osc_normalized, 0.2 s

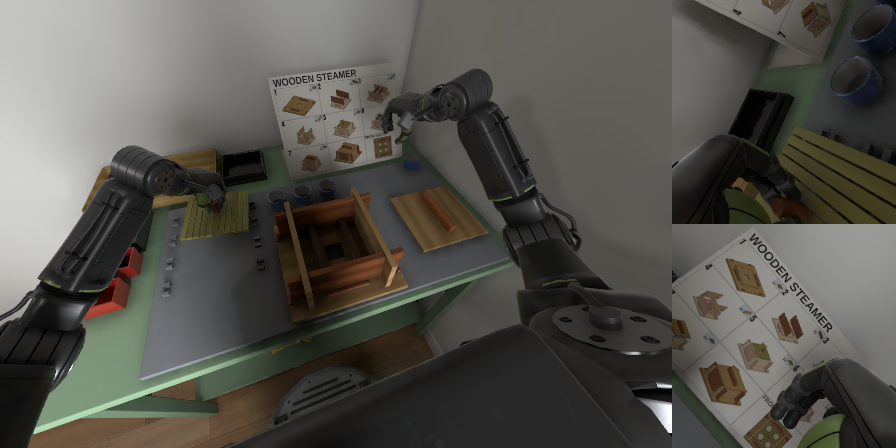R 588 -358 194, 33 -8 -94, 93 21 31, 28, tips 15 25 125, 23 68 125, 7 68 126, -10 41 66, -22 39 60. L 591 134 86, 11 18 -98, -85 52 0, 6, tips 15 -37 123, 25 -60 125, 6 -57 124, -9 -40 61, -21 -40 56. Base. Head -19 51. Camera 96 -26 521, 60 -21 -77, -33 -94 0

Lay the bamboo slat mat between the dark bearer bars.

[0.000, 0.000, 0.000, 0.000, 0.000, 0.000, 0.42, 0.000, 0.000, 0.000, 0.000, 0.000, 0.000, 0.000, 0.000, 0.000, 0.000, 0.000, 0.000, 0.000, 0.000, 0.000, -0.077, -0.100, 0.240, 0.009, -0.017, -0.154, 1.00, 0.000, -0.007, -0.003, -0.001, 0.006, -0.002, -0.003, 0.007, -0.004, 0.000, 0.000, -0.009, -0.001, 0.000, -0.008, 0.000, 0.000, 0.000, 0.000, 0.000]
